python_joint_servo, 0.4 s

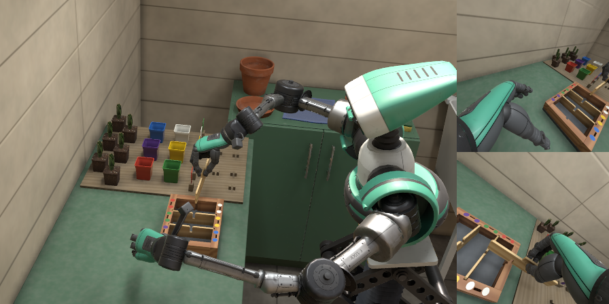R joints 101 38 -80 110 53 -88 75, 562 -73 994, 10 1 -100, 99 -10 10, 1, tips 15 37 124, 23 53 125, 6 53 125, -10 42 56, -22 41 52. L joints 79 48 -50 60 113 -74 -4, 635 253 983, -25 -65 -72, -93 37 0, 96, tips 15 12 123, 21 -106 124, 4 -106 125, -13 -107 122, -28 -104 102. Torso joints 198. Base. Camera 495 1381 1964, 0 -85 -52, -100 -4 7
right.servo_j([1.760, 0.662, -1.389, 1.912, 0.923, -1.540, 1.305])
right.gripper.move(0.001)
right.move_thumb(0.015, 0.037, 0.124)
right.move_index(0.023, 0.053, 0.125)
right.move_middle(0.006, 0.053, 0.125)
right.move_ring(-0.010, 0.042, 0.056)
right.move_little(-0.022, 0.041, 0.052)
left.servo_j([1.385, 0.838, -0.876, 1.041, 1.973, -1.292, -0.065])
left.gripper.move(0.096)
left.move_thumb(0.015, 0.012, 0.123)
left.move_index(0.021, -0.106, 0.124)
left.move_middle(0.004, -0.106, 0.125)
left.move_ring(-0.013, -0.107, 0.122)
left.move_little(-0.028, -0.104, 0.102)
torso.move(0.198)
base.move(0.000, 0.000, 0.000)

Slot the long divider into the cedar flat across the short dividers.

right.servo_j([1.787, 0.336, -1.417, 1.663, 0.893, -1.577, 1.374])
right.gripper.move(0.000)
right.move_thumb(0.015, 0.047, 0.121)
right.move_index(0.022, 0.049, 0.123)
right.move_middle(0.006, 0.048, 0.123)
right.move_ring(-0.010, 0.043, 0.056)
right.move_little(-0.021, 0.042, 0.051)
left.servo_j([1.386, 0.839, -0.875, 1.043, 1.973, -1.292, -0.064])
